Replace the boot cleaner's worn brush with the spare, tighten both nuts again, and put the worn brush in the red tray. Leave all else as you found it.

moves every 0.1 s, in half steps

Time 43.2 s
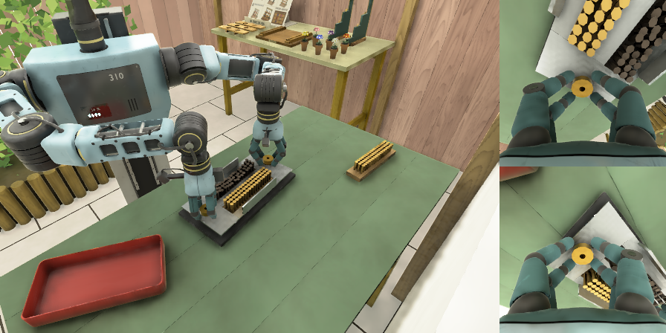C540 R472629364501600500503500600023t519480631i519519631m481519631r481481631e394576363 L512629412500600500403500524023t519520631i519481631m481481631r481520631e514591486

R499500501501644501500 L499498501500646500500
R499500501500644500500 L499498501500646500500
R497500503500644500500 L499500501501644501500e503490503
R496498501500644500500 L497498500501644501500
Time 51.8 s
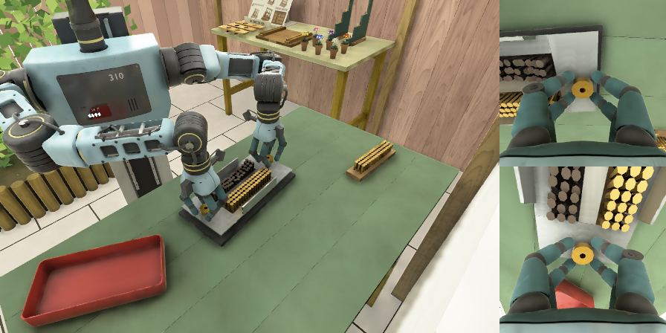C540 R472629363500600500580500440022t519481631i519519631m481519631r481481631e395577363 L512629412500600500577500564023t519519631i519481631m481481631r481519631e514590487

R497498503500644500500 L497498500501644499500
R497500503500644500500e503504503 L497498500500646500500
R496500501500644500500 L499498501500646500500
R497500500500646500500 L499498501500646500500e501492501
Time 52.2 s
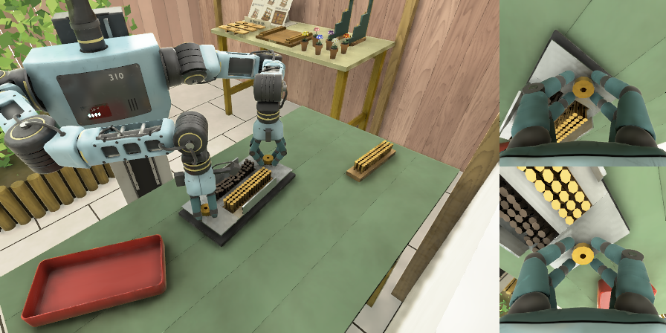C540 R472629364500600500509500400022t519481631i519519631m481519631r481481631e395578364 L512629412500600500599500486023t519519631i519481631m481481631r481519631e515589486

R499498501500646500500 L499498501500644500500
R499498501500646500500 L496500501500644500500
R497498503500644500500e503502503 L496498501500644500500
R496500501500634500500 L497498503500636500500
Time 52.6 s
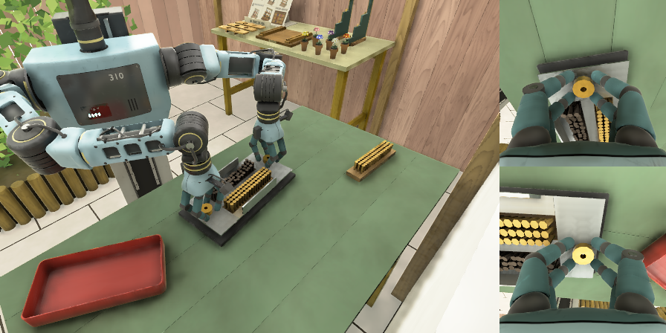C540 R472629364500600500432500426022t519481631i519519631m481519631r481481631e395579364 L512629412500600500556500417023t519519631i519481631m481481631r481519631e515588487

R496500501500616500500 L499498501500618500500
R496500501500586500500 L499500501500586500500
R499498501500550500500 L497498500500550500500
R499498501
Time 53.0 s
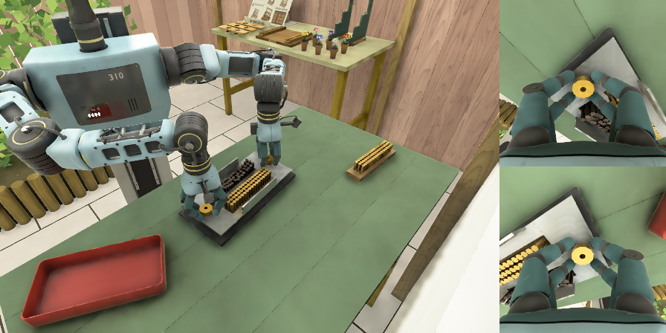C540 R472629363500600501407500464022t519481631i519519631m481519631r481481631e395580364 L512629412500600500513500401023t519519631i519481631m481481631r481519631e515588487

hold
hold
hold
Rt500505500i500496500m500496500r500505500 Lt500495500i500505500m500505500r500495500
R496498501500498500500 L499500501500498500500
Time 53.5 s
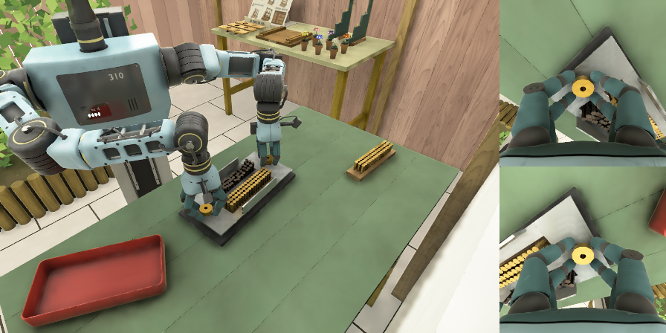C540 R472629364500600501406500466019t519483631i519518631m481518631r481483631e395580364 L512629412500600500511500401018t519517631i519483631m481483631r481517631e515588486

R496498501500488500500i500496500m500496500r500505500 L499500501500488500500t500495500i500505500m500505500
R496498501499472499500t500503500i500496500m500496500r500504500 L497500503500472500500t500499500i500501500m500501500r500499500
R497498500499434499500t500501500i500499500m500499500r500502499 L497498503499434499500t500493497i500511496m500510496r500490496
R497498500499398499500t500506498i500491497m500491497r500510496e501492501 L497498503500398497500t500486494i500520491m500520491r500480491e501498501
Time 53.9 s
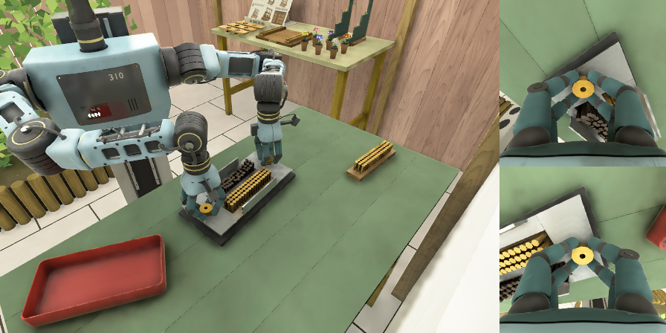C540 R472629363500600500416500445012t519487631i519515631m481514631r481486631e395580364 L512629412500600500534500406008t519513630i519489630m481489630r481511630e515588487

R497498503500372500500t500513495i500481492m500481492r500520491 L497498503501372499500t500481491i500527486m500527486r500474486
R497498503500362500500t500516492i500476488m500476488r500525487 L497496500500360500500t499486493i500522488m500521489r500478488
R496498501500358500500t500513494i500481491m500480490r500520490 L497496500500356500500t499489495i500518490m500516491r500482490
R496498501500356500500t499507497i500487494m500487494r500514493e501490501 L499496501499354499500t499492497i500514493m500513494r500485493e501496499
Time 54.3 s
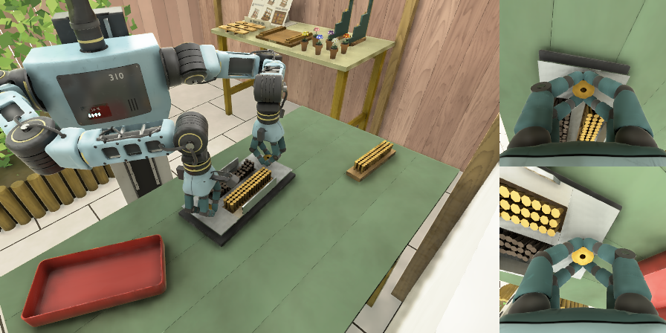C540 R472629363500600500480500402000t520494628i519508629m481507629r481493629e395579364 L512629412500600500591500458000t519508628i519493629m481494628r481508628e515589487

R497496503500354500500t499504499i500491496m500491496r500510495 L499496501500354500500t499493498i500512494m500511495r500488495
R497496503499354499500t499501500i500494498m500494498r500507497 L497496503500356500500t499494498i500511495m500509496r500489495
R497498503500354497500t499500500i500497499m500497499r500505498 L497496503500356500500t499495498i500509496m500508496r500491496
R497498503501356499500t499499500i500498499m500498499r500503499 L497496503500354500500t499497499i500506498m500505498r500493498
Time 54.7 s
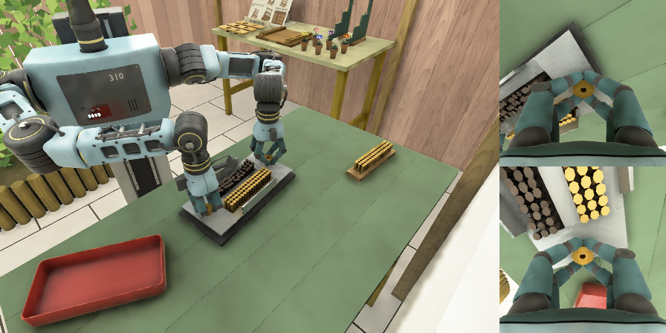C540 R472629363501600500559500420000t519493629i519509629m481509630r481491630e395578363 L512629411500600500592500539000t519508629i519492629m481493629r481508629e515589487

R497498503500356500500t499498501i500499500m500499500r500502500e503492503 L497496503500354500500t499499500i500504499m500503499r500496499
R497498503500356500500i500501500m500501500r500501500 L497498503500354500500t499500500i500502499m500501500r500498499
R496498501499356499500t499498501r500501500 L497498503500356500500i500501499m500501500r500498499
R496498501500354500500i500501501r500499500 L497498503500356500500t500501500m500500501r500499500e501500499
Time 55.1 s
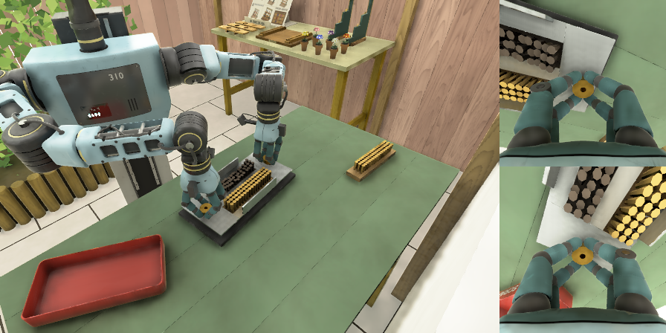C540 R472629363501600500599499490002t519492630i519510630m481510630r481491630e395577363 L512629411500600500533500594002t519509630i519491630m481492630r481509630e515590486

R496498501500354500500i500502501m500501501 L496498504500354500500i500501500m500499500r500500501
R497498503500354500500t500498501e504494504 L496498504500354500500i500500501m500499500
R497498503499356499500m500502501 L496498504500354500500t499501501m500499500r500501500
R496500501499356499500 L496498501500356500500
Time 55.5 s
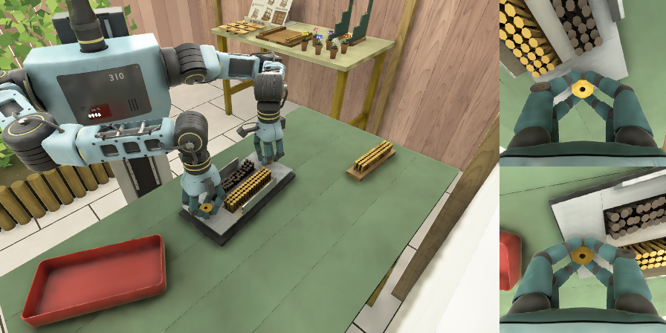C540 R472629364500600500574499567003t519491630i519510630m481510630r481490630e395576363 L513629412500600500452500587004t519510630i519490631m481490630r481509630e515590486

R496500501499356499500t499498501 L496498501500356500500i500500499e501498499
R496500501500354500500 L496500501500354500500
R496498501500354500500e503490503 L496500501500354500500m500499501r500502501
R497498503499356499500 L497498503500354500500t500501500
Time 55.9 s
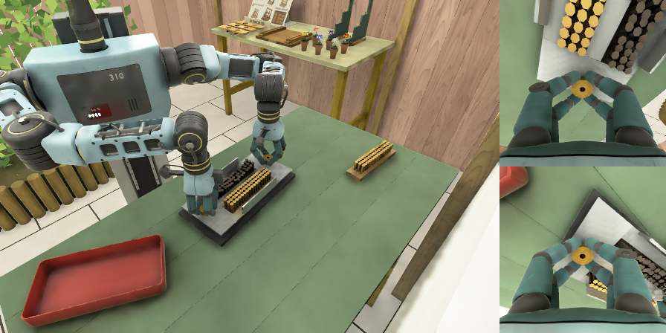C540 R472629364500600501500499600004t519490630i519511630m481510630r481490630e395576363 L512629412500600500403500523005t519510630i519489630m481490630r481509630e515590486

R497498503499356499500r500499501 L497498503501356499500
R496500501499356499500 L497498503500356497500
R496500501499354499500 L497498503500354497500e500500497
R497500500499358499500 L497498503499358499500
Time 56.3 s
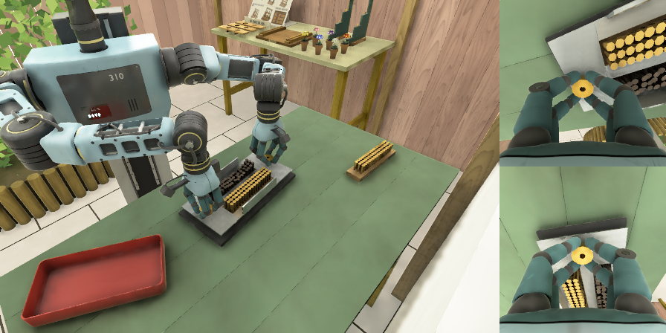C540 R472629364501600500426500567004t519490631i519511630m481510630r481490631e394575363 L512629412500600500418500443005t519511630i519489630m481490631r481510631e514592486

R497500500499374499500 L496498501500372500500
R497500500500396500500 L496498501500396500500
R496500501500432500500 L496500501500432500500
hold
